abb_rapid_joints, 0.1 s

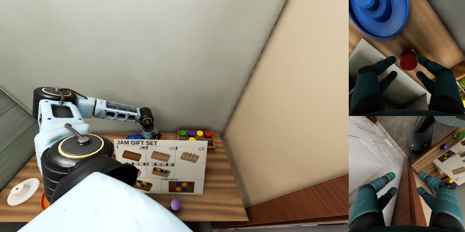R joints 19 132 25 131 -30 92 134, 260 -229 497, 0 0 -100, 0 100 0, 45, tips 19 -31 131, 19 30 131, -19 30 131, -19 -30 131. L joints 61 91 -96 115 -106 58 23, 326 410 90, 0 0 -100, 99 -11 0, 42, tips 18 29 131, 19 -29 131, -19 -29 132, -19 29 131. Torso joints 842. Base. Head 40 45. Camera 113 53 707, 54 45 -71, 64 -77 0
T_ROB_R: MoveAbsJ [18.7,132.4,25.1,130.5,-29.8,91.7,134.2], vmax, fine, tool0;
T_ROB_R: g_MoveTo 45.3;
T_ROB_R: Set_thumb [18.6,-31.0,130.9];
T_ROB_R: Set_index [18.6,30.4,131.3];
T_ROB_R: Set_middle [-18.6,30.4,131.3];
T_ROB_R: Set_ring [-18.6,-30.4,131.3];
T_ROB_L: MoveAbsJ [61.0,90.7,-96.2,115.2,-106.4,58.4,23.1], vmax, fine, tool0;
T_ROB_L: g_MoveTo 42.1;
T_ROB_L: Set_thumb [18.4,28.9,131.4];
T_ROB_L: Set_index [18.6,-29.4,131.0];
T_ROB_L: Set_middle [-18.6,-29.2,131.6];
T_ROB_L: Set_ring [-18.6,29.2,131.2];
Set_torso [842.1];
Set_base [0.0,0.0,0.0];
Set_head [40.0,45.0];

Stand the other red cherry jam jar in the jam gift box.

T_ROB_R: MoveAbsJ [18.7,132.4,25.0,130.6,-29.8,91.8,134.2], vmax, fine, tool0;
T_ROB_R: g_MoveTo 45.2;
T_ROB_R: Set_thumb [18.6,-30.6,131.0];
T_ROB_R: Set_index [18.6,30.8,131.3];
T_ROB_R: Set_middle [-18.6,30.8,131.3];
T_ROB_R: Set_ring [-18.6,-30.8,131.3];
T_ROB_L: MoveAbsJ [59.5,88.0,-97.2,112.5,-107.6,56.1,23.8], vmax, fine, tool0;
T_ROB_L: g_MoveTo 34.1;
T_ROB_L: Set_thumb [18.4,23.5,131.3];
T_ROB_L: Set_index [18.6,-24.7,131.0];
T_ROB_L: Set_middle [-18.6,-23.6,131.6];
T_ROB_L: Set_ring [-18.6,24.2,131.2];
Set_base [0.2,0.0,0.0];
